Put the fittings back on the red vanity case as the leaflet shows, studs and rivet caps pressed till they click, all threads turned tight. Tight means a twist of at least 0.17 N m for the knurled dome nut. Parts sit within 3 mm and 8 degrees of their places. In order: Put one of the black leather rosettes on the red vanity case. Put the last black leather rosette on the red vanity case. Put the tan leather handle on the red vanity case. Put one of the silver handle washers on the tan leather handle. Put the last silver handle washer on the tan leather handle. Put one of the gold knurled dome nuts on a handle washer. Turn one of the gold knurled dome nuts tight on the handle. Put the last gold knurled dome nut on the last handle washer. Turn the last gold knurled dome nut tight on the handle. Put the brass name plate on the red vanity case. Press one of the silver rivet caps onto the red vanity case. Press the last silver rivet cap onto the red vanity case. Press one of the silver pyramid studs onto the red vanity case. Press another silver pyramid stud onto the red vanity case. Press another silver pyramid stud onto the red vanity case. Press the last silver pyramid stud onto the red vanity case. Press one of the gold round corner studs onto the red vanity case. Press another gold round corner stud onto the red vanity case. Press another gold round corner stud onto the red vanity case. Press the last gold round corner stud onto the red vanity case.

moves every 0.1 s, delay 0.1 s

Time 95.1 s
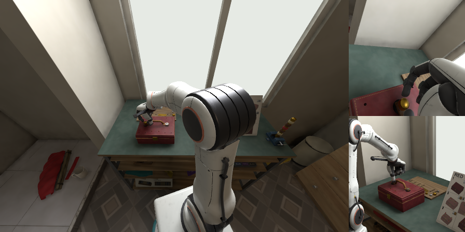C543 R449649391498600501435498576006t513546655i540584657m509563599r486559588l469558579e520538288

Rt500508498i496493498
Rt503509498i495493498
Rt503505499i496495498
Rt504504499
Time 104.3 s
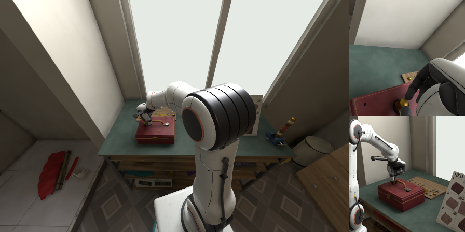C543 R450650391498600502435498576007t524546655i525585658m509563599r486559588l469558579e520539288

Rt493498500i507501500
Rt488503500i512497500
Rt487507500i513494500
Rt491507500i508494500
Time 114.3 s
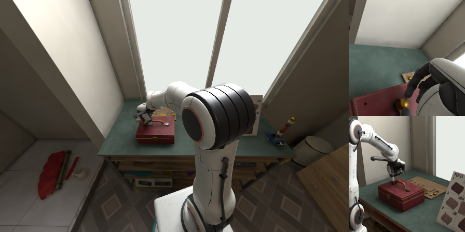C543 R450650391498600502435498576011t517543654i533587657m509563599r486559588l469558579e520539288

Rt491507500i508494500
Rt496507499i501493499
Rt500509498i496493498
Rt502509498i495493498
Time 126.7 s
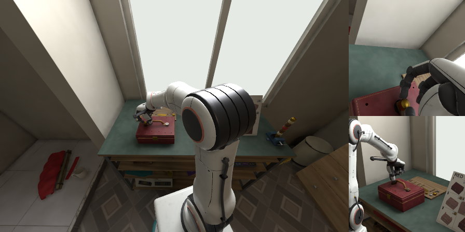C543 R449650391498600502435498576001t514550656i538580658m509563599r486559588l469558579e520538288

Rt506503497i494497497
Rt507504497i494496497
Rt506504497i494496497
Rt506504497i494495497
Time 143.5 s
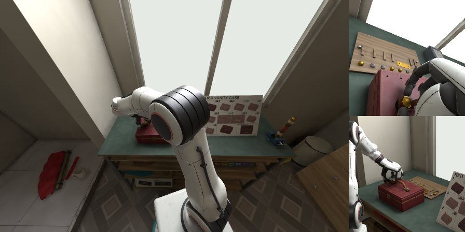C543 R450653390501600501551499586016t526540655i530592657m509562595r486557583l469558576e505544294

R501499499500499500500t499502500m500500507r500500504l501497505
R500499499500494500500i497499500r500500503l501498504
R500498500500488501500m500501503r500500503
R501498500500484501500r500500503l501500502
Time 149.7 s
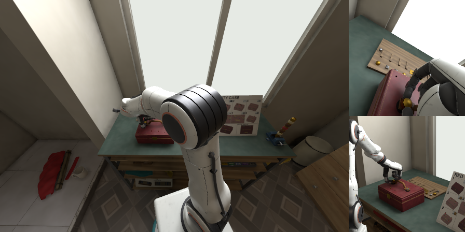C543 R449653391499600501523499597006t519546654i530582657m509564589r485562579l468560572e510541290

R500499500499506499500t513523489
R500499499499506500500
R501499500500498500500
hold
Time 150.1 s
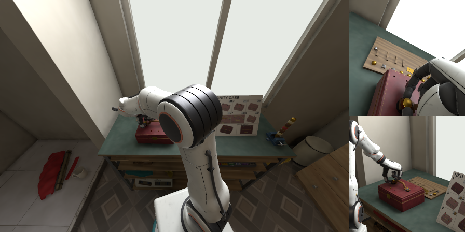C543 R450653391499600501526499597006t519545654i530582656m509564589r485562579l468560572e510541291

Rt514523489
hold
hold
R501499500500500500500
hold
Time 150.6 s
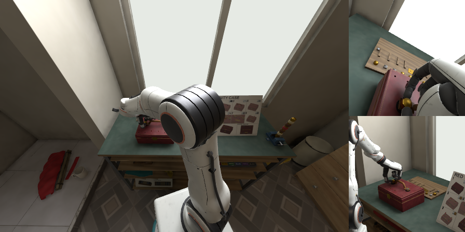C543 R450653391499600501524499597006t520545654i530582656m509564589r485562579l468560572e510541290

Rt514524489
hold
Rt509515494i499486492
Rt501503499i499497499
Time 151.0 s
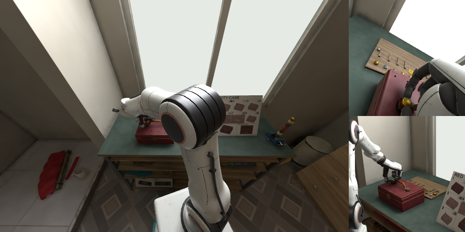C543 R450653391499600501523499597006t521545654i530582656m509564589r485562579l468560572e510541290

Rt499499500i501500500
Rt500499500i501501500
R501500499t501499500i501502500
Rt501498500i500503500
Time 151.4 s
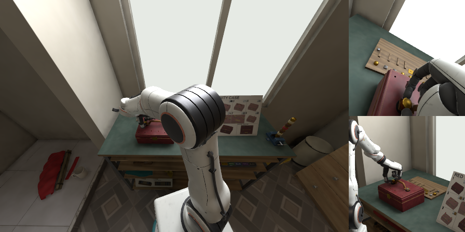C543 R450653391500600501524499597010t520542655i530584657m509564589r485562579l468560572e510541291

Rt502496500i499508499m500499505r500498503l501498503
Rt503496500i496507499m500498510r500498505l500499505
Rt503498500i496505500m500497511r501497510l500499506
Rt502502500m499499510l500499505
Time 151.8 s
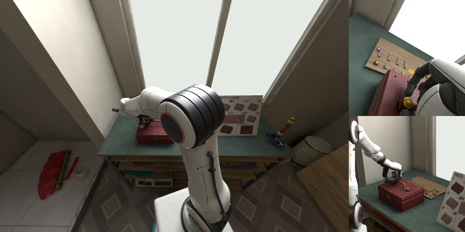C543 R450653391500600501524499597016t523538655i527591656m509562598r486559585l468558577e510541291

R501495499t501504500i498500500r500500505l501500504
R501487499500501500500m500501504r500500503l501500502
R503477502500500500500t501502500i499499500r500499504l502498505
R509469508500495500500t501504499i500497499m500500499r500499502l501498503
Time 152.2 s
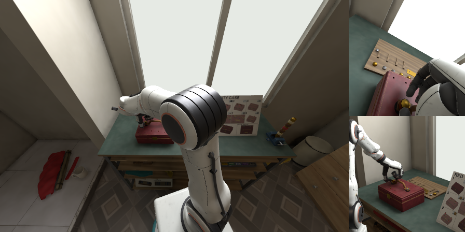C543 R450648392500600501524499597013t524542655i525591656m509562605r486558592l469557581e511540289

R518472515500491500500t501506498i500495498m500500495r500500496l501499498
R529489526500489500500t500500501i499500500m500500501r500500501l500500501
R536507533500488500500t499498501
R539516535500488501500m500500503r500500503
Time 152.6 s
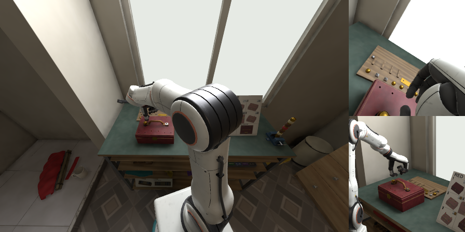C543 R460643402500600500508500600010t525544655i525590656m509561604r486557593l470556583e516539290

R537516534501489501500m500500501r500500501
R538515535502489501500t500499500
R537515534502489500500
R537515533502490500500
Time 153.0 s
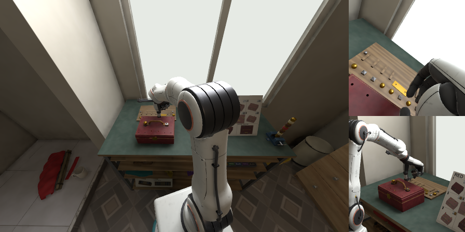C543 R475650418500600500491500600012t524543655i525591656m509561605r486557594l470556584e519542298

R534514530501491501500
R532513529501491501500
R533514529502490500500
R531517527502490500500
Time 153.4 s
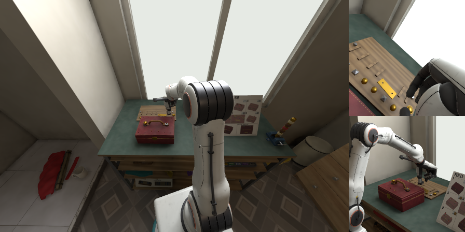C543 R489656431499600500476499597012t524543655i525591656m509561605r486557594l470556584e522546309

R531521527501491500500
R523526520501492501500
R511529509501493501500
R504525502502496500500
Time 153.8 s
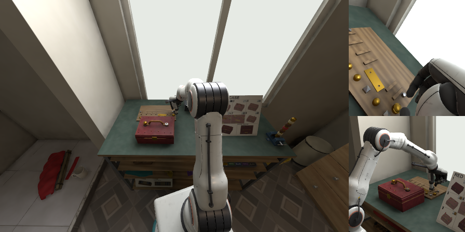C543 R498667440499600501463499593012t524543655i525591656m509561605r486557594l470556584e525553321

R501519499
R500511499501500500500
hold
hold
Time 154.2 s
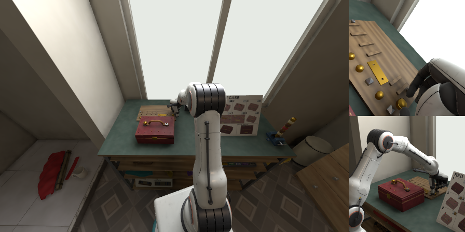C543 R498673440499600502462498592012t524543655i525591656m509561605r486557594l470556584e525555323

hold
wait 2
R499499498
hold
R499499499
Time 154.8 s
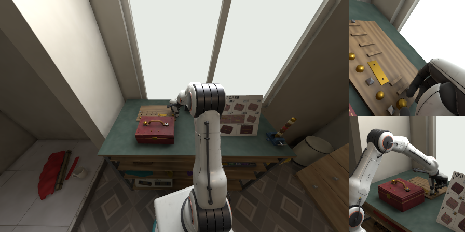C543 R498673440499600502462498592012t524543655i525591656m509561605r486557594l470556584e525555323

hold
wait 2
R500501500
R500503502500499500500
R500506501
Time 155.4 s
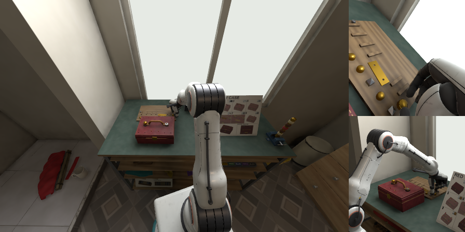C543 R498673440499600502461498592012t524543655i525591656m509561605r486557594l470556584e525555324

R501507500
R501504499
hold
hold
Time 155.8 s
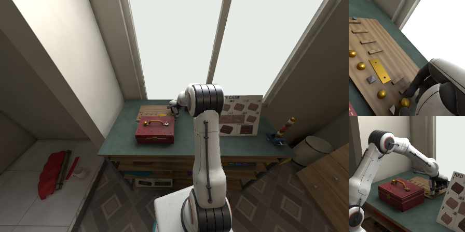C543 R498676441499600502461498592012t524543655i525591656m509561605r486557594l470556584e525556325

hold
Rt500505500i500495500
hold
Rt500505500
Ri500495500
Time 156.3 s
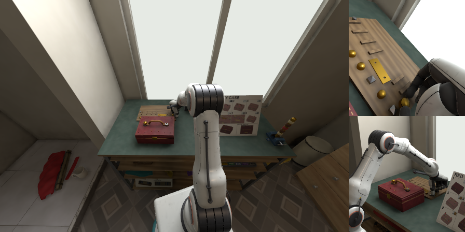C543 R498676441499600502461498592006t524547655i525587657m509561605r486557594l470556584e525556325

Rt500497500
Rt500499499i500499499
Rt501502498i501498498m500500497r500500497l501500498
R500500499m500499495r500500496l501500496
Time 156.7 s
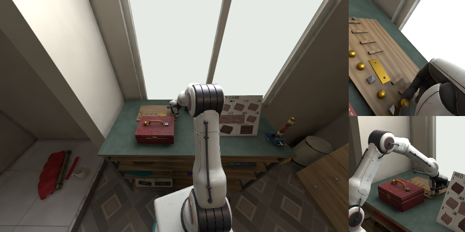C543 R498676441499600502461498592006t524546655i525584656m509561605r486557594l470556584e525556325

Rt501504499i501496499r500500496
Rt500505499m500500495r500500496l501501496
Rm500500495r499500496l501501497
Rr499500496l501501497
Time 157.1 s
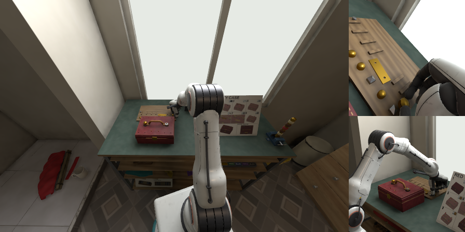C543 R498676441499600502461498592005t524546655i526584656m509561598r486557588l470557579e525556325

Rt501505498m500500496r500501496l500501497
Rm500500496r500501496l500501497
hold
R500495499m500501497r499501497l500501497
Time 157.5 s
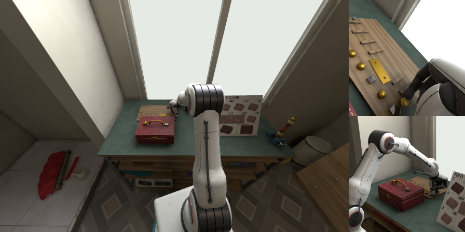C543 R498676441499600502461498592005t524546655i526584657m509561593r486558583l470558575e525556325

R500486499
R500473498500499500500m500502498r500502498l500501498
R499460495500496500500
R497458484500494501500m500502498r500502498
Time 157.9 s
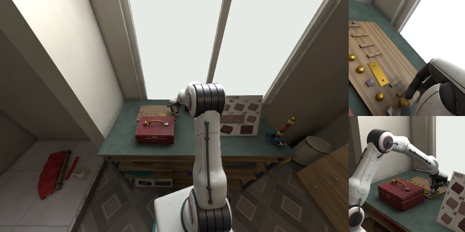C543 R497668440499600502459498591006t524546655i526585657m509563590r486559581l469559573e526553320

R494464470500494501500
R491473459499493500500
R488480452499493500500
R488485450498493501500
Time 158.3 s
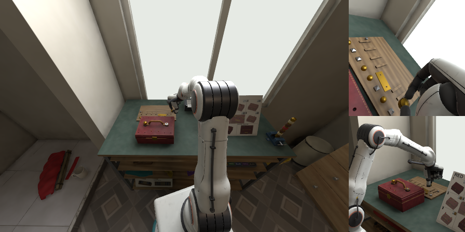C543 R495654427499600503451497587006t524547655i526585657m509564589r486560579l469559572e527543304

R488486449498492501500
R488486450498492500500
R489487452498493500500
R490489457498494501500
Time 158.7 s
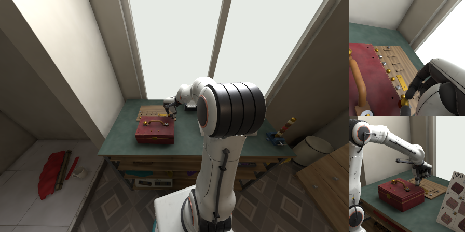C543 R490648405498600503442497581006t524547655i526585657m509564589r486560579l469559572e528538287

R492491464498495501500
R495497476
R497505487498498500500
R499508495
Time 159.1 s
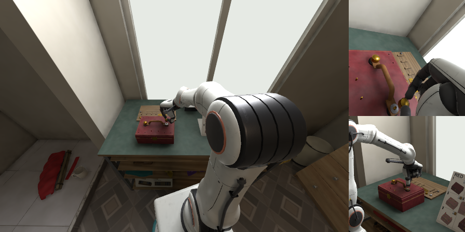C543 R487645392497600502437497578006t524547655i526585657m509564589r486560579l469559572e529536278

hold
hold
hold
hold
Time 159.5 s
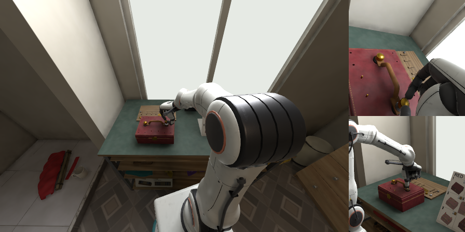C543 R487647392497600501437498577006t524547655i526585657m509564589r486560579l469559572e529536279

R500500499
R500500498501500501500
R500502498
R501503499501500500500
R500504500
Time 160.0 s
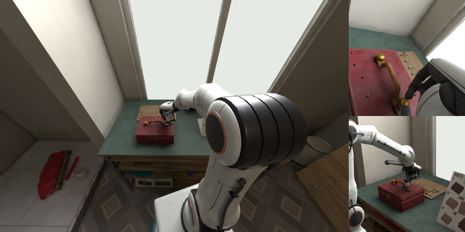C543 R486648391497600501437497577006t524547655i526585657m509564589r486560579l469559572e529536279

R500504499
R501505499
R501505499i500495498r499501500
R500499499
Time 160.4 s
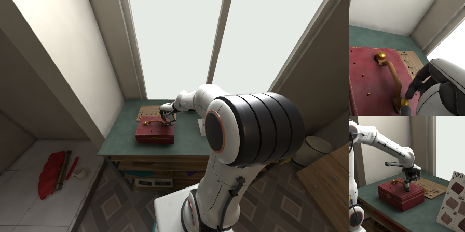C543 R486649392497600502437496577006t524547654i526585657m509564589r486560579l469559572e529536279

hold
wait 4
Rt500502499i500498499m500500502r500500501l500500501
Rt500496500i500504500m500500503r500499503l500499502
Rt498495500i501505500m500499504r500499503l501499503
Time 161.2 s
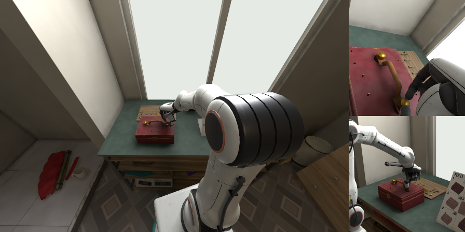C543 R486649391497600502437497577006t524547655i525584657m509564590r485561580l468559573e529536279

Rt494496500i506504500m500499503r500499503l501499503
Rt488501500i511498500m500500503r500500503
Rt486506500i513494500m500500503l501500502
Rt490508500i509493500r500500502
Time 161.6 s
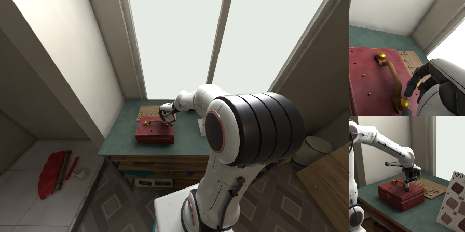C543 R486649391497600502437497577010t515544654i534587657m509564594r486560585l469558576e529536279

Rt497507500i503494500m500500502l501500502
Rt503507499i498494499r500499502
Rt506507499i496493498m500500501
Rt506504499i496495498m500500501
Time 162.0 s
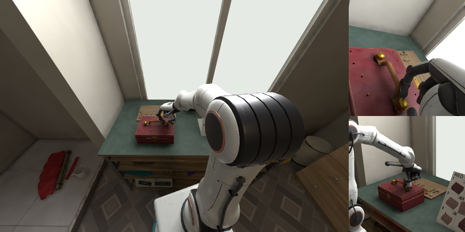C543 R486649392497600502437496578000t510553654i539580657m509564596r486559587l469558578e529536279

Ri496495498l500500501
Rt506502499i495496498m500500501
Rt508502498i495496497r500500501
Rt509502498i494497497
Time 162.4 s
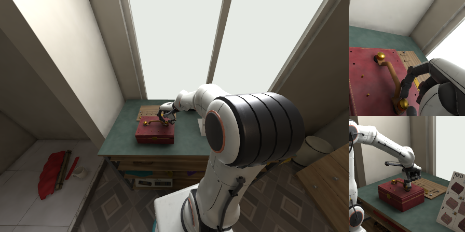C543 R486649392497600502437496577000t511551655i536581658m509563597r486559587l469558579e529536279

Rt510502498i494496497
Rt510503498i494496497
Rt509504498i495495497
Ri496495497m500500501
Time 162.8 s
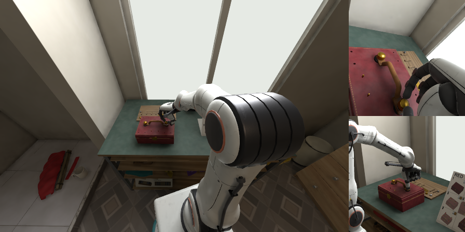C543 R486649392497600502437497577005t520547655i529584658m509563598r486559588l469558580e529536279

Rt503499499i497500499
Rt501496499i499503499
Rt500495500i500504500
Rt496496500i504503500
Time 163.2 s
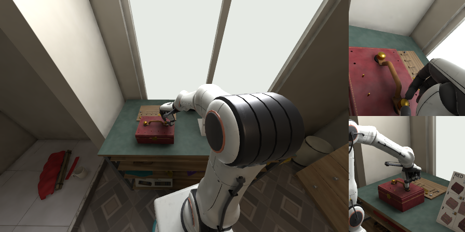C543 R486649391497600502437497577008t524545654i525586657m509563598r486559588l469558580e529536279

Rt491501500i509500500
Rt487505500i513496500
Rt487507500i511494500
Rt494507500i506493500
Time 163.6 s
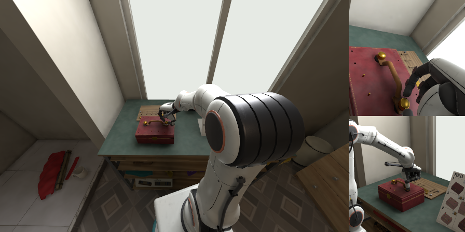C543 R486649391497600502437497577007t512546655i537586657m509563599r486559588l469558580e529536279

Rt501507499i500493499
Rt505508499i496493498
Rt506505499i495494498
hold
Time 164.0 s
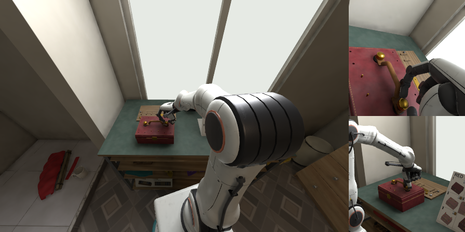C543 R486649392497600502437496578000t510554654i539579657m509563599r486559588l469558580e529536279

Rt506502499i496496498
Rt507501499i495496497
Rt509501499i494497497
Rt510501498i494497497
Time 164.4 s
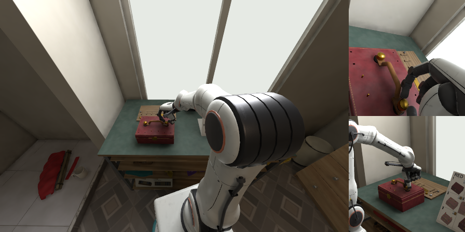C543 R486649392497600502437496577000t511552655i535582658m509563599r486559588l469558580e529536279

Rt511502498i494496497
Rt510503498i495495497
Rt509504498i496495497
Rt504499500i497500499
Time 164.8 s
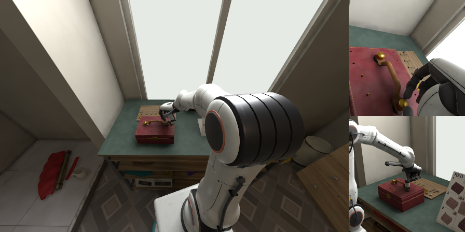C543 R486649392497600502437496577004t521548655i528584658m509563599r486559588l469558580e529536279

Rt502497500i498502500
Rt501495500i500505500
Rt498495500i502504500
Rt493498500i507501500
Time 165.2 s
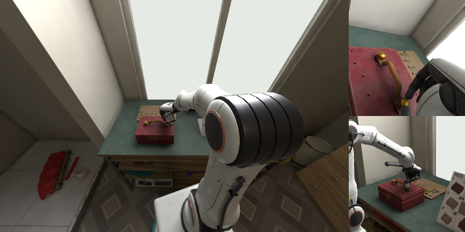C543 R486649391497600502437497577010t524544655i526588657m509563599r486559588l469558580e529536279

Rt487503500i511497500
Rt486507500i513494500
Rt491507500i508494500
Rt498507500i502493499
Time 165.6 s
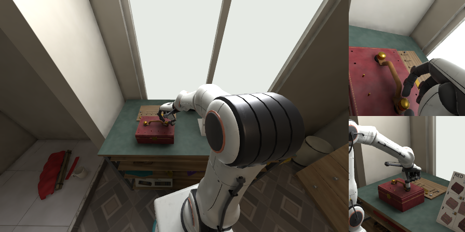C543 R486649392497600502437496577005t509547655i539584657m509563599r486559588l469558580e529536279

Rt504507499i497493499
Rt506507499i495492498
Rt506504499i496494498
Ri496495497
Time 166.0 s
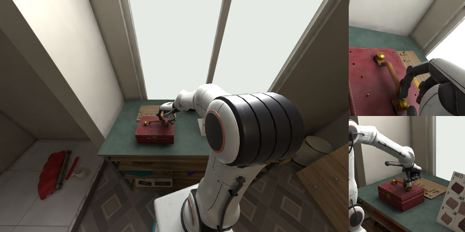C543 R486649392497600502437496578000t510554655i539580658m509563599r486559588l469558580e529536279

Rt507501499i495496497
Rt508501499i494497497
Rt509501498i493497497
Rt510502498i493496497
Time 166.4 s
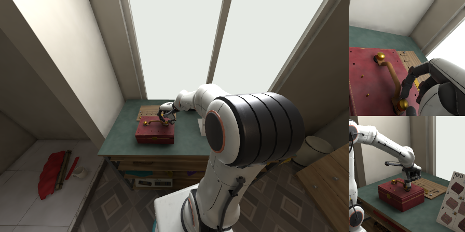C543 R486649392497600502437496577001t513551655i535583658m509563599r486559588l469558580e529536279

Rt510503498i494495497
Rt509504498i496495497
Ri498495497
Rt503498499i498501499
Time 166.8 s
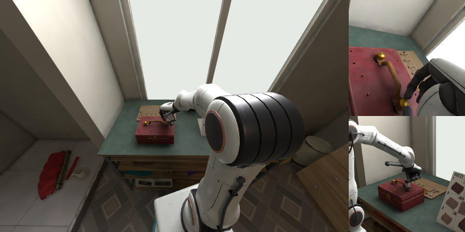C543 R486649392497600502437496577005t521547655i526584658m509563599r486559588l469558580e529536279

Rt502495499i499504499
Ri500505499
Rt496497500i505503500
Rt489502500i510499500
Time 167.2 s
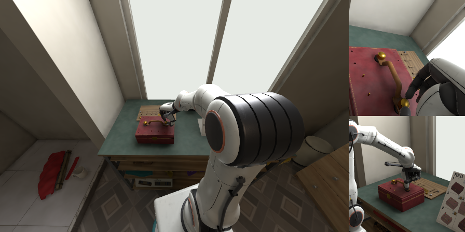C543 R486649391497600502437497577011t524543654i526588657m509563599r486559588l469558580e529536279

Rt485505500i513495500
Rt488507500i511494500
Rt495507500i504493500
Rt502507499i498493499
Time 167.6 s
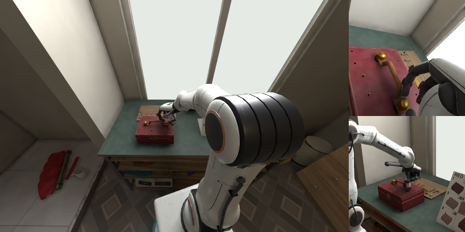C543 R486649392497600502437496577003t508548654i540583657m509563599r486559588l469558580e529536279

Rt506508499i495492498
Rt506505499
Rt505503500i496495498
Rt507502499i496496497
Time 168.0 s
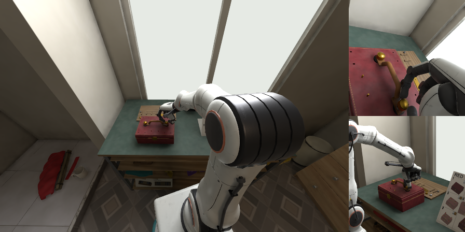C543 R486649392497600502437496577000t510553654i538580657m509563599r486559588l469558580e529536279

Rt508501499i495496497
Rt509501498i494497497
Rt510502498i494496497
Rt510503498i493496497
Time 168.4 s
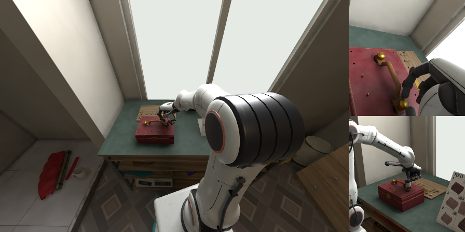C543 R486649392497600502437496577002t514549655i533583658m509563599r486559588l469558580e529536279

Rt510504498i495495497
Rt508505498i496495497
Rt504499499i498500499
Rt502496499i499503499
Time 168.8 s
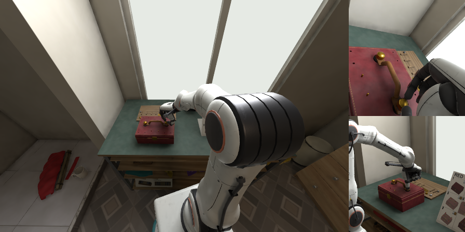C543 R486649392497600502437496577005t523547655i526584657m509563599r486559588l469558580e529536279

Rt501494500i500505500
Rt497496500i503504500
Rt491500500i508500500
Rt486504500i512496500
